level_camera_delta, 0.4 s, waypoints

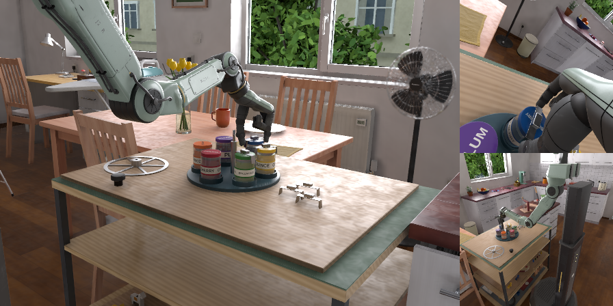R 80 344 1379, 0 100 0, 87 0 49, 44, tips 19 14 148, 19 99 150, 8 54 77, -13 52 68. Base. Camera 457, 0 27 96, 100 -1 0

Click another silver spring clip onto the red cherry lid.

R500490497500501500508t501494500i501506500m500499511r500498511 B500500500
